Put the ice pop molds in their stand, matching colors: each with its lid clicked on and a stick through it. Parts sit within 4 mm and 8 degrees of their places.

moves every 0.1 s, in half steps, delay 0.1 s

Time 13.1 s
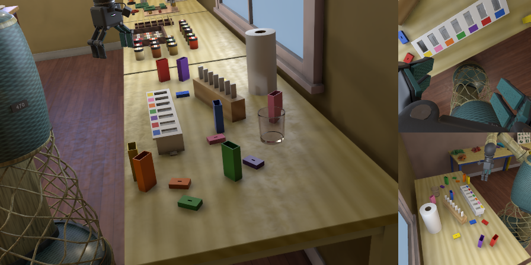C527 R421585571500600501442501419112e362518466

hold
B500500504
B499500513
B499500526
R501500504 B499500539
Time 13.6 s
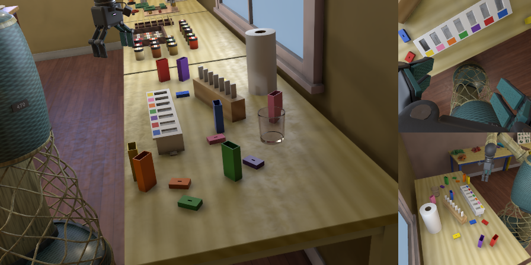C527 R422585576500600501445501416112e366518469

B498500551
B497500560
R499500504 B497500566
B497500571
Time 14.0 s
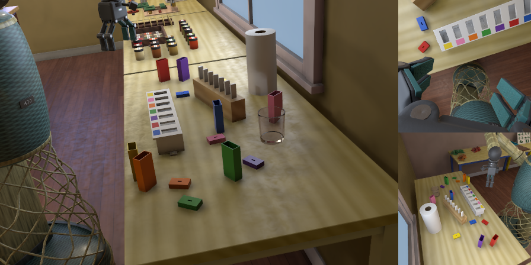C527 R422585595500600501458501409112e380518479

B496500574
B496500575
B497500572
B497500566
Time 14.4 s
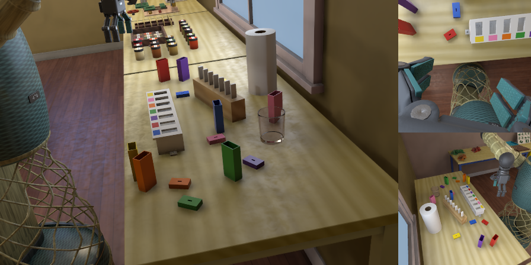C527 R415585628500600501482501402112e406518508

B497500559
B498500550
B499500539
R501500498 B499500527
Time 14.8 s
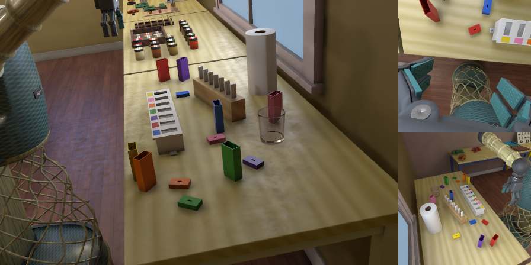C527 R408585645500600501497501400112e415518523

B499500514
R499498496
hold
hold
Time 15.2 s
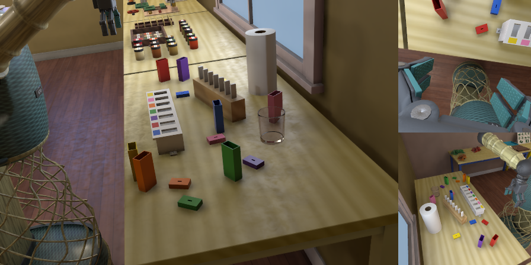C527 R406585649500600501501501400112e418518530

hold
hold
R500486502
R508474506500498500500
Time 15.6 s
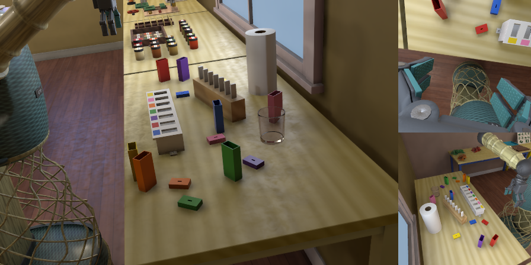C527 R406585649500600501501501400112e418518529

R530486530500488500500
R554508553500478500460
R569530564498476500460
R569542564500476500460
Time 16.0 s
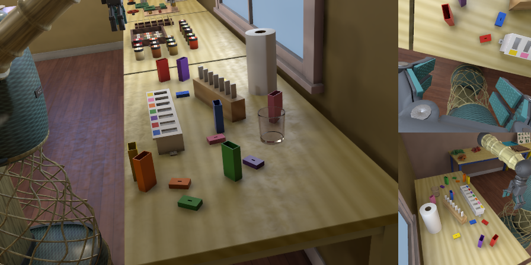C527 R414583657500600501512501401100e420520535

R564548561500474498460
R563552559500474498474
R564558561502476500500
R563560559502478500500
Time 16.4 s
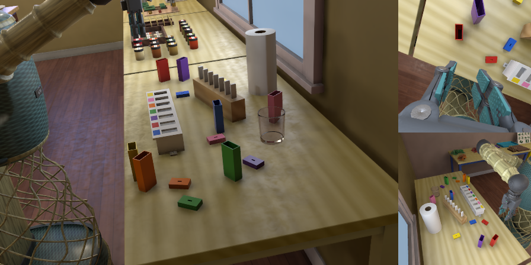C527 R429594670499600500530500405042e426531549

R560562556501478498500
R556566555501478498500
R546566545500482498500
R535560533500486498500
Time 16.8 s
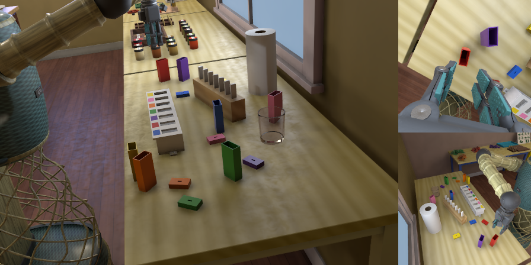C527 R443610683499600499547500412042e430547564

R519542518501492498500
R506524507
R500510500
hold
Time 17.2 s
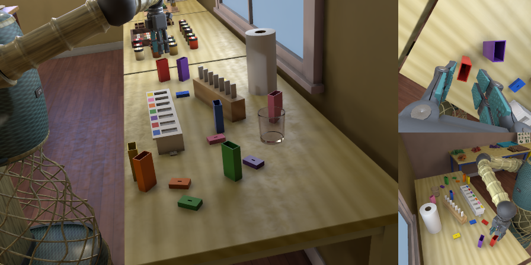C527 R445616686499600500550500413042e431551567

hold
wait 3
R499498502
hold
hold
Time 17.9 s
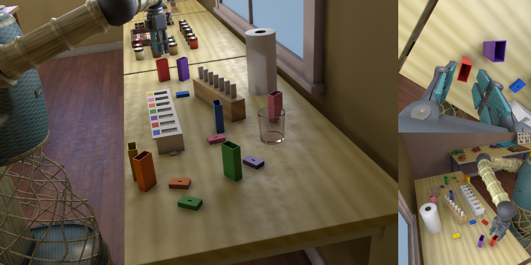C527 R445616686500600500550500413042e431551567

hold
R497524497502498500500
R495546495502496500500
R497552497e506518499
R500546498
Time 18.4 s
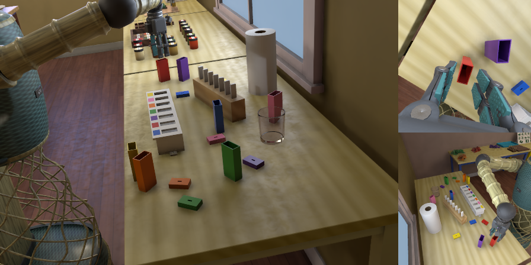C527 R445623685500600501551501414042e432554566

R498534500
R500522500
hold
R500502500
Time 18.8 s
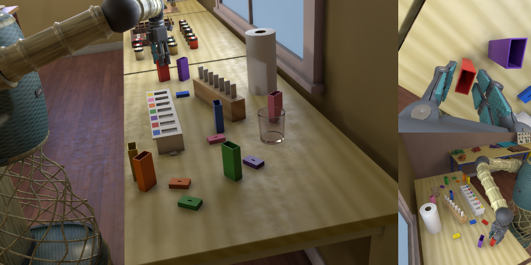C527 R445629685500600501551501414042e432556566

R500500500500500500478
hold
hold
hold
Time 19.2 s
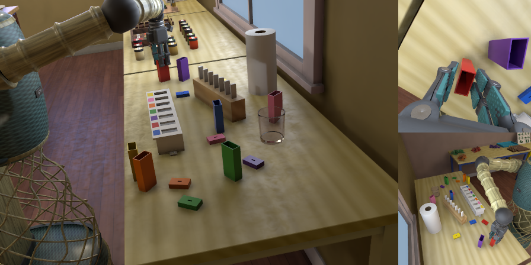C527 R445630685500600501551501414026e432556566

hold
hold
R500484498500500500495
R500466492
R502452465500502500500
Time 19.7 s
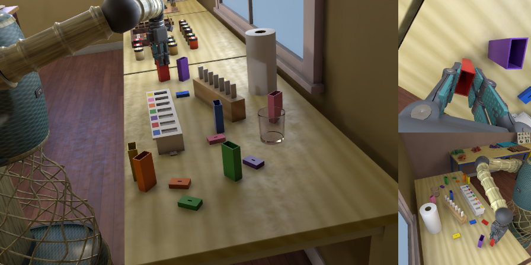C527 R445627685500600501551501414024e432554565

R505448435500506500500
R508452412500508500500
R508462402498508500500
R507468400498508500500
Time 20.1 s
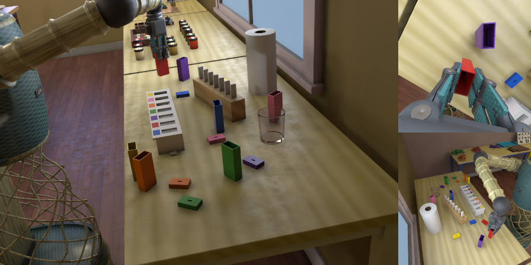C527 R446618673501600501548501412025e433549553

R507474400499508502500
R509478397499508502500
R510480395499508502500
R508482395498508500500
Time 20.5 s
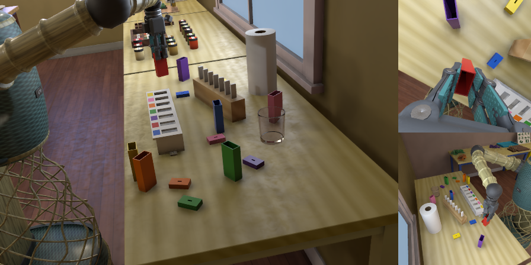C527 R448611648500600501542501409024e432544526

R508484395498508500500
R508486395498508500500
R510486393499508502500
R508488393500508502500
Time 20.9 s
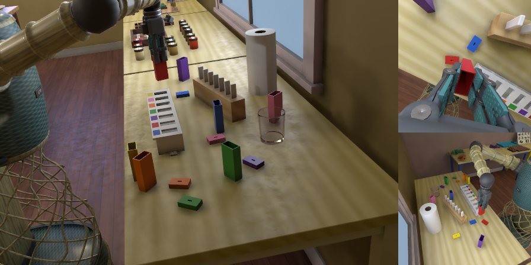C527 R449608627501600501537501407024e428543509

R508488395500508500500
R509490397498508500500
R509490397498508500500
R508492395498508500500
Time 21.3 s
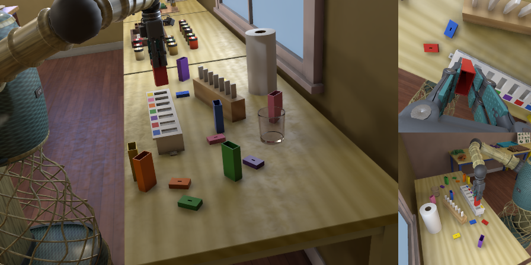C527 R451606601500600501531501405024e419543482

R508492395498508500500
R508494395498508500500
R509496397499508502500
R509498397499508502500
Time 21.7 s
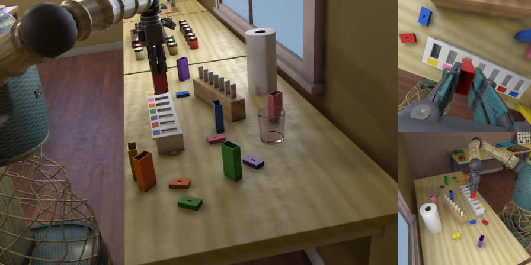C527 R453604581500600501525501403024e411545468

R509500397498510500500
R509502397500510500500
R509504399500508500500e447528432
R507510410498506500500e453528441
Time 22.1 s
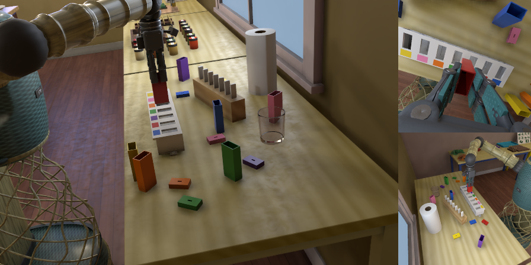C527 R455604557500600501518501402024e399549451

R505516425498506500500e463524457
R504518456
R501516485
R500510500
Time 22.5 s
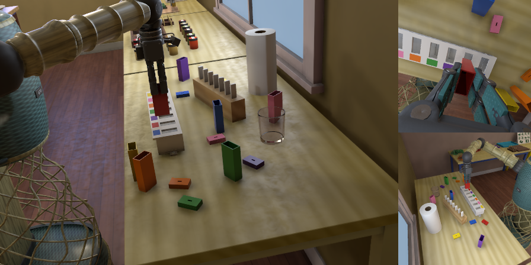C527 R456608541499600501514501401024e391554440

hold
hold
hold
hold
hold
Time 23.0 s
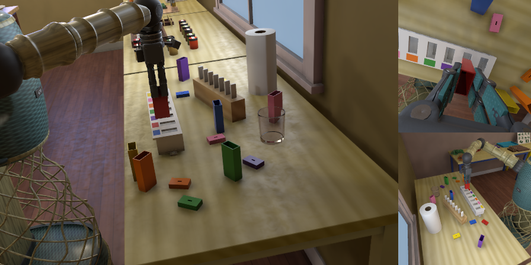C527 R456609541499600501514501401024e391555440

R500500502
R501500504
hold
hold
R500498500
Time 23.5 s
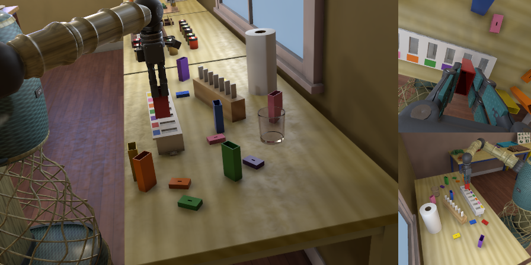C527 R456609541499600501514501401024e391555441

hold
R502500500
R506502501
R510502500500498498500
R510504500
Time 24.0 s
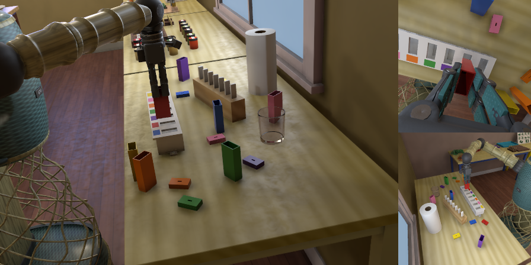C527 R457609541500600501515501401024e391555441

R508510500
R504522501
R500526500
R498522500
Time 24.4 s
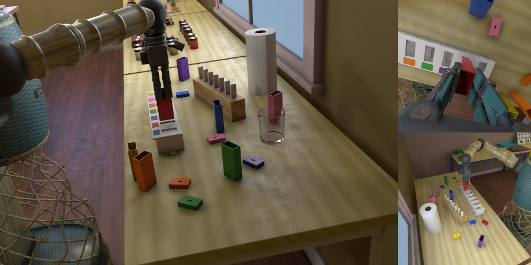C527 R459612541500600500515500401024e392556441

R498524500
R500536502
R500546502
R500550500
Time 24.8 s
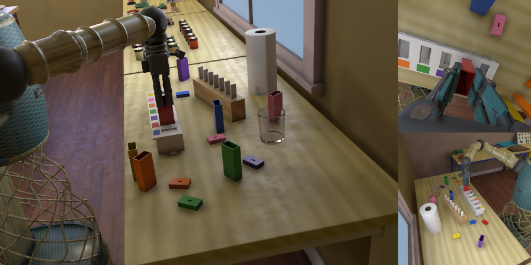C527 R459618541500600500515500401024e392558441

R500544500
R499530502
R499516502
R500506502
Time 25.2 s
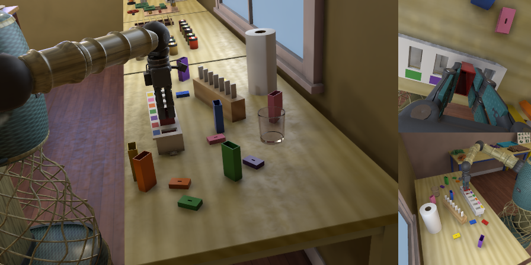C527 R459628541500600500515500401024e393561440

R500504500
hold
hold
R500504500500498500519
hold
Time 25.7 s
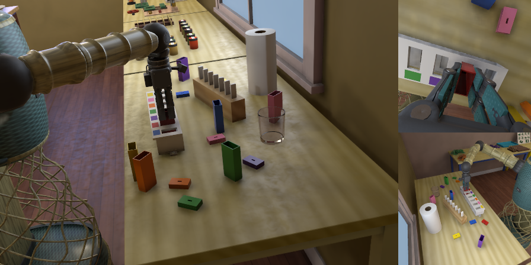C527 R459628541500600500515500401024e394561440

R500502500500500500500
hold
hold
hold
hold
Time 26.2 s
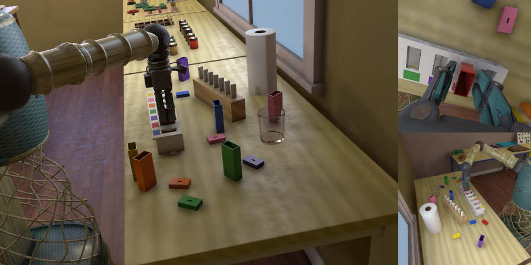C527 R459629541500600501516501401043e393562440

R500484502500502500500
R503468503500506500500e500494502
R514462505500516500500
R522468505500528500500
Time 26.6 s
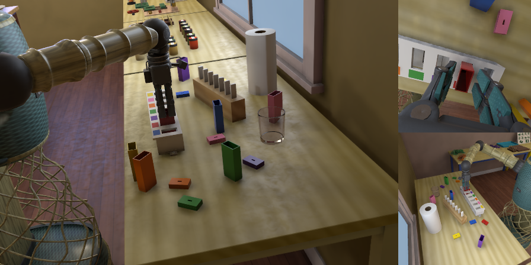C527 R460623541500600501510501400043e394560441

R528474506500534500500
R528480506500534500500
R526482506498534500500
R527486508498536499500
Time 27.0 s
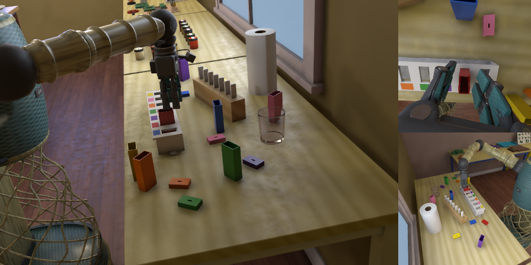C527 R466619542500600501487501401043e396558444

R529488508500536498500
R528490506500534500500
R528490506500534500500
R529490508500536498500
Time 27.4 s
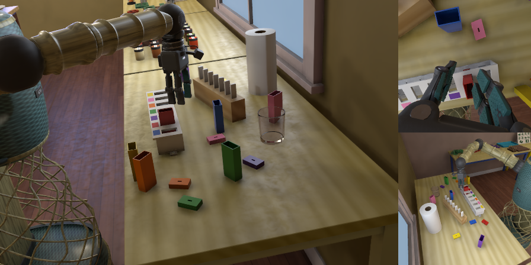C527 R473616543500600500458500409043e399554449

R527490508500536498500
R526492506500536500500
R528494506500534500500e514498515
R528496506500534500500e514498517
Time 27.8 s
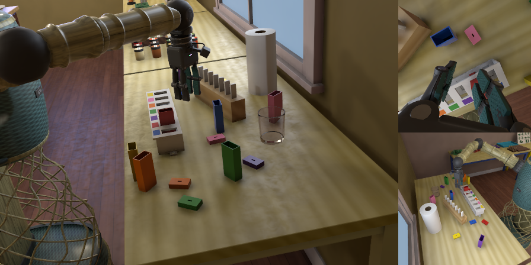C527 R478614545500600500437500422043e401552452

R528496506500536498500e512496516
R528494506500536498500
R529496508500534500500
R527500508500534500500
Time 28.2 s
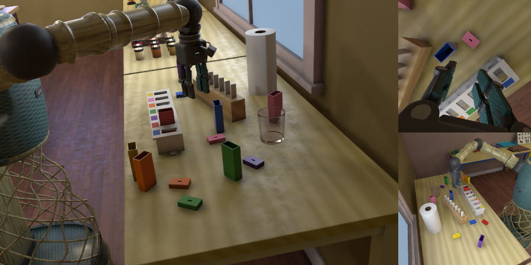C527 R484614546500600500419500442043e404551455

R526500506500536498500
R526500506500536498500
R529502508500534500500
R529508508500534500500
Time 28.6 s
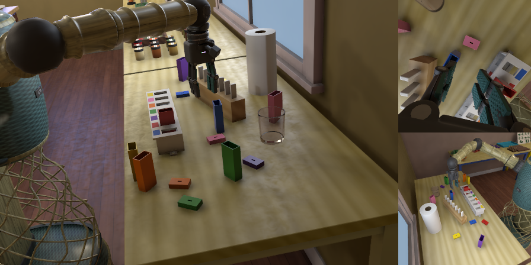C527 R491614547500600500405500469043e408550461

R528514506500534500500
R524518505500532498500
R515520503500520498500
R505518503
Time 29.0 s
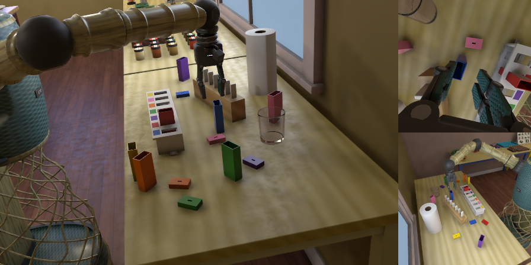C527 R497618548500600500400500491043e411550464

R500510502
R498504500500500500500
hold
hold
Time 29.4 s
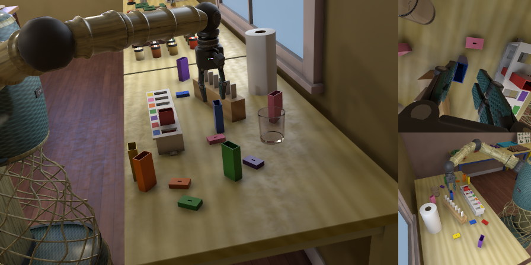C527 R496619548500600500400500491043e411551464

R509504504500498500500
R517510504501496498500
R513514503
R504516501
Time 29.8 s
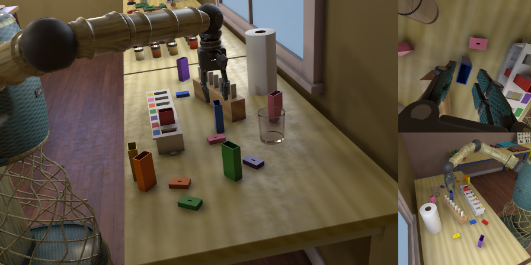C527 R499621549501600501401501490043e412551465

R500526500
R499536502
R499534502
R500522500
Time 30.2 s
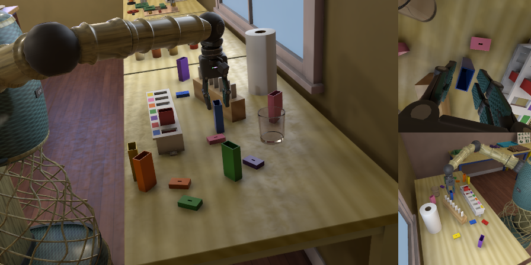C527 R499627549501600501401501490043e413554465

R500510500
hold
hold
R498498500500500500478
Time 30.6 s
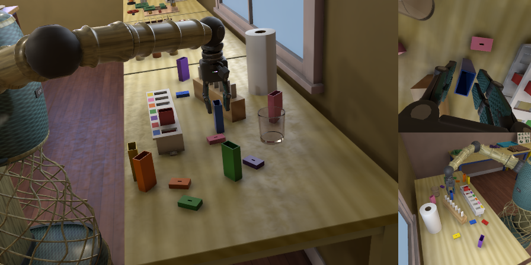C527 R499630549501600501401501490043e414555465

hold
hold
hold
R500500502
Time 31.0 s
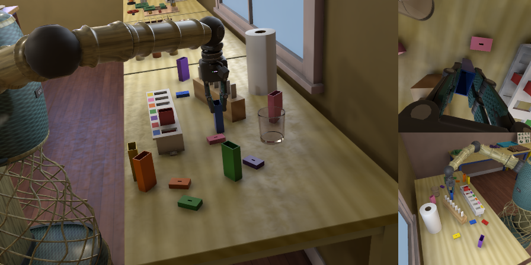C527 R499629549501600501401501490024e413555465

hold
R500500502500500500495
hold
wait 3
R498482500
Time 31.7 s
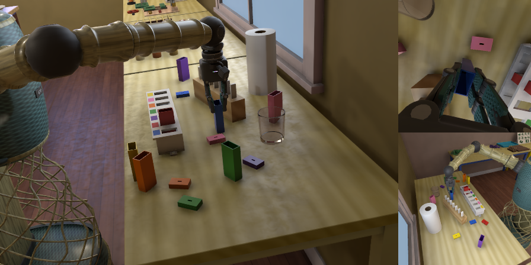C527 R499629549501600501401501490024e414555465

R498464499500496500500
R488444493500486500500
R477434489498474500500
R472438486498468500500
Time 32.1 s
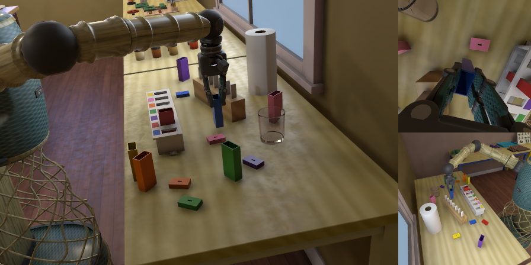C527 R497621548501600501402501482024e410551463

R472450484500464502500e480494476
R472460484500464502500
R471466482500464502500
R470468485499464502500
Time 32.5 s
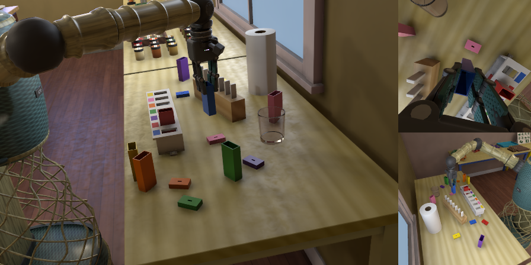C527 R492611545501600501409501459024e407549459

R470472487498464500500
R470476485500464500500
R469478483500462500500
R469478483500462500500
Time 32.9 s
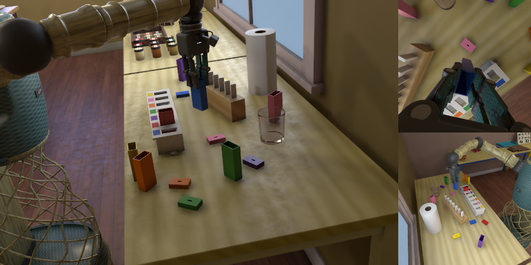C527 R485605541501600501423501436024e402548454

R470480485500464502500
R470482485499464502500
R472486484498464500500
R472488484500464500500
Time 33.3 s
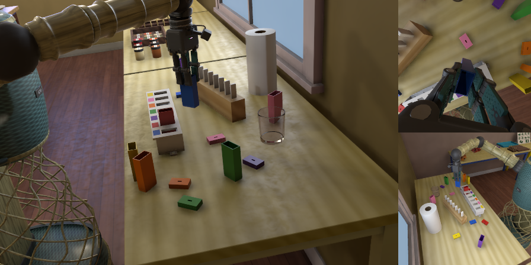C527 R477600537501600500448501415024e396549447

R470490485500464502500
R470492485500464502500
R470496485500464500500e480516476
R469500483500464500500
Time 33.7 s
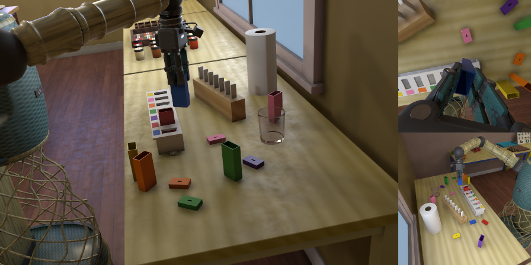C527 R472598533500600501470501405024e392550443

R470506485500464500500
R472514484500464500500
R472526486498466500500
R474542488500470502500
